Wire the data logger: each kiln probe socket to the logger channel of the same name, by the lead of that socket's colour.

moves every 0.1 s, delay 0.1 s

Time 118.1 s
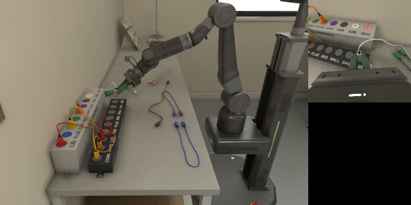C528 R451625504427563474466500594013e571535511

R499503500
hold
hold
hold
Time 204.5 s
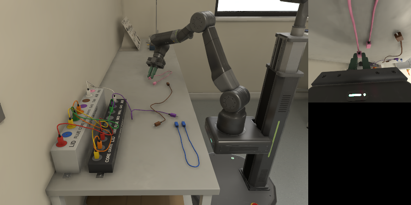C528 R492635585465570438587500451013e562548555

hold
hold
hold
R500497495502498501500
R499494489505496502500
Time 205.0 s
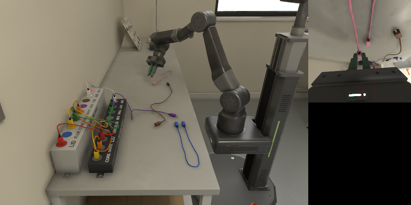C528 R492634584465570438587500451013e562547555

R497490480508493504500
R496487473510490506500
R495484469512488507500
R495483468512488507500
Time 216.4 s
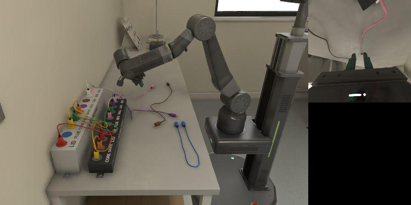C528 R479626532528577558412496548023e549546501

R504516515505496493500
R504512511502498497500
R503507506
hold
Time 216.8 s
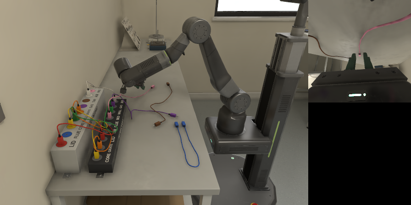C528 R481633538531571563410501543023e544549502

hold
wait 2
R505501508501500500500
R510503518501501500500
R515505528
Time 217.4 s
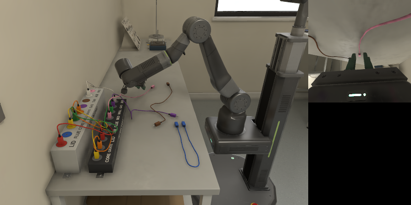C528 R482634540531571564410500543023e544549502

R518506535500502500500
R520507538
R521507538501502500500
R521507537501502500500
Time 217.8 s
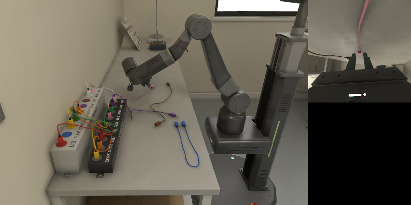C528 R490637555532570563411500545023e547546509

R518508534
R513510524500501500500
R508512513
R503511505
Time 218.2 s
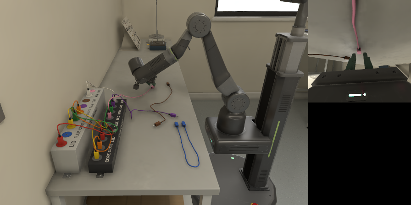C528 R496641568534570563412500547023e548545515

R502508501501500500500
R501504500
hold
R501500500
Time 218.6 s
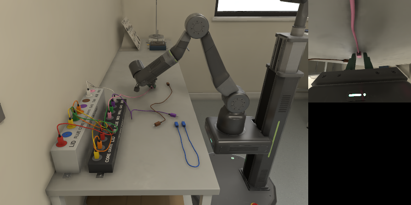C528 R496644569534570563412500547023e546547516

hold
hold
hold
R501499499500500500477
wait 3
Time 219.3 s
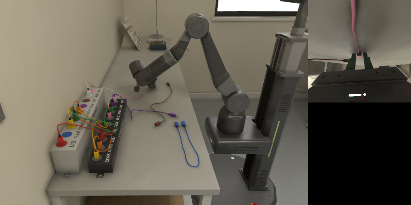C528 R497644568534570563412500547023e546547516

hold
hold
R500494500
R500485500
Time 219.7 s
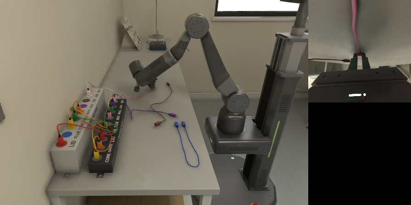C528 R497644568534570563412500547013e546547516

R501478500
R501476500
R501481500
R501491500
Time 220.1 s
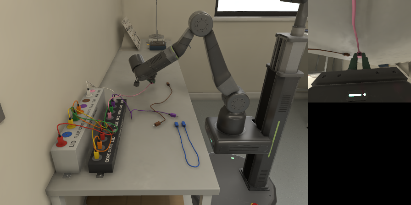C528 R496635568534570563412500547013e550544515

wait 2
R501499500
hold
R499496497499501502500
R496491494497503505500
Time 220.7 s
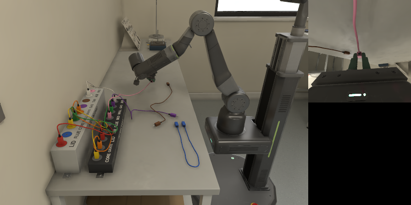C528 R496634568534570563412500547013e551544515

R492484489495505509500
R489479484493507512500
R487476481492508513500
R486476480491508514500
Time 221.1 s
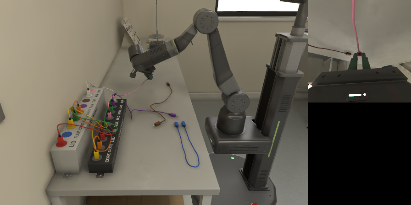C528 R492627563528579554417492555013e556541515

R484479478491508515500
R482483476491509515500
R479487474491509514500
R478490472491508514500
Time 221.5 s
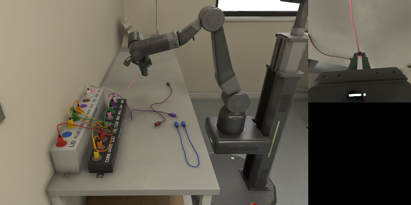C528 R485619553516590540427483567013e561539514

R477492471491508515500
R477492471491509515500
R477491472491509514500
R477491472492508514500
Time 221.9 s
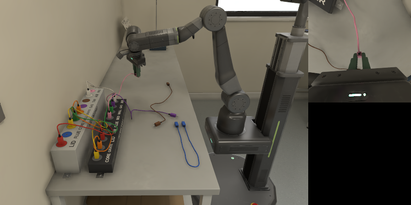C528 R474615541500596527441478578013e563538512

R477491471492508515500
R477490471491508515500
R477490472491508515500
R477490473491508515500
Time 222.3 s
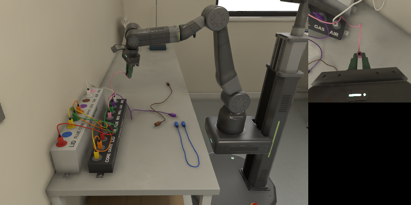C528 R464612528482597516456477587013e564538510

R477490472491509515500
R477490472491509515500
R477490473491508515500
R476489473491508515500
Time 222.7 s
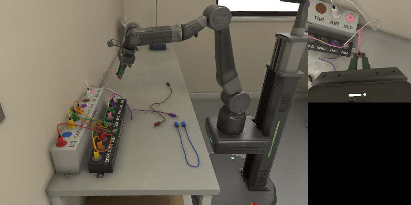C528 R453608516462592508473481594013e566537508

R476489474491508514500
R475491476492508514500
R473496483492508515500
R470501489491508515500
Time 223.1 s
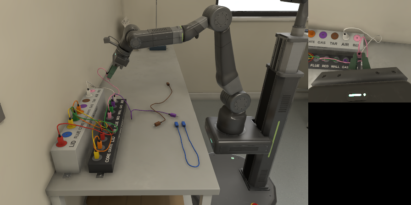C528 R442604506444583502488489599013e565537506

R467506495492507513500
R465509499494506511500
R470514500496504508500
R478515500498502504500
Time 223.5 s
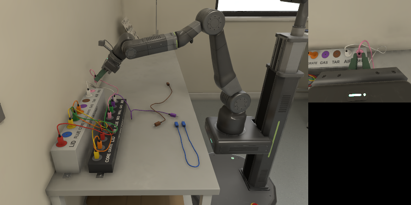C528 R427607504431572500499499600013e558540504

R488512501499501502500
R495508501
hold
R500500500
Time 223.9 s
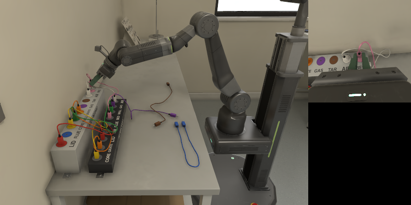C528 R422612504429570500501500600013e552544504

R501499500
hold
hold
hold
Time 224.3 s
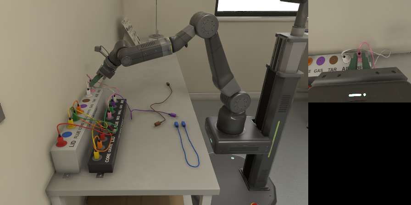C528 R422612504429570500501500600013e552544503

R500501500
R500503500
R500505501
R501506501
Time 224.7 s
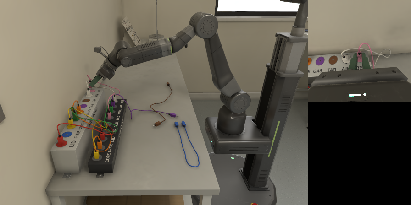C528 R422614504429570500500500600013e551544503

R501506500
R501505500
hold
hold
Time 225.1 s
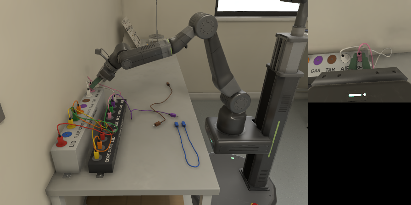C528 R422616504429570500500500600013e551544503

R500501500500500499500
hold
hold
R500506501
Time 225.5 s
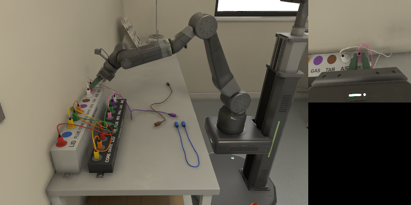C528 R422616504429571500500500600013e551545503

R500511501500500499500
R499513501500500498500
R499515501500500497500
R498514501
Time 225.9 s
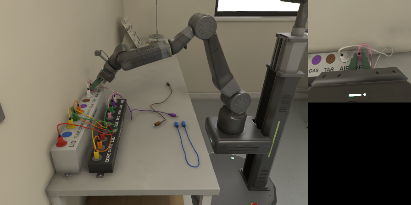C528 R422618504430571500500500600013e550545503

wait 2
R499511501
R500505501500500499500
R501499501500500500500
R501497501
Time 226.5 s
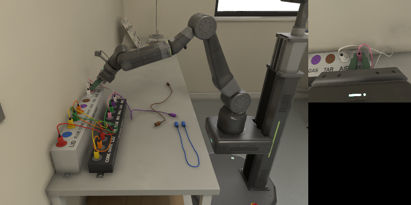C528 R422618504430571500500500600013e550545503

hold
hold
R501497501500501501510
R501497501500501501509
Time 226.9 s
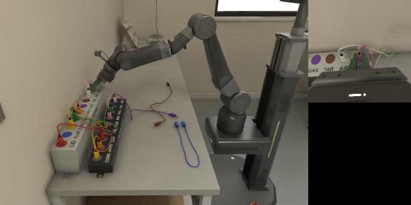C528 R422618504430572500500500600013e550545503

hold
hold
hold
R501500500
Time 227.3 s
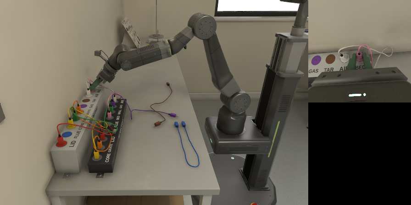C528 R422617504430571500501501600022e550545503

R503497500
R508492500
R515484500501499500500
R523476501502498499500
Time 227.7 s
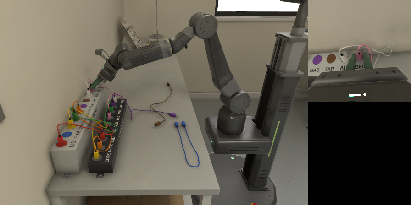C528 R423616504430571500501500600022e552544503

R528474504504496498500
R531480507506493495500
R531488510509491492500
R530494513511489491500
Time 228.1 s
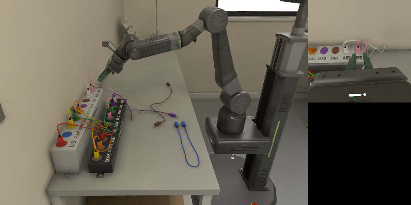C528 R434607505432573500494495600022e563538505

R530498515512488491500
R530501517512488491500
R529504518512489491500
R528507518512489490500
